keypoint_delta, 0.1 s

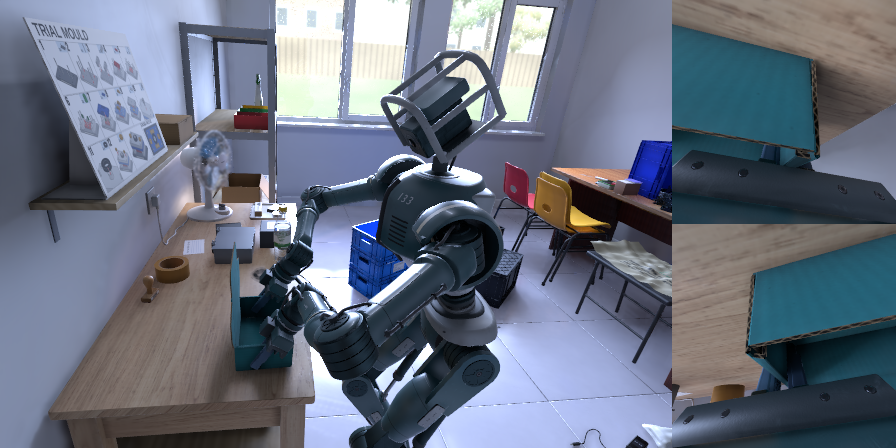R -194 666 948, -58 81 -8, 16 2 -99, 9. L -156 679 741, -57 82 -11, 17 -1 -99, 9. Base. Camera 703, 2 38 92, 100 -6 0

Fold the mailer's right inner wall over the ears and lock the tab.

R497511502504502495502501503 L500507500499500504500500495 B500500500
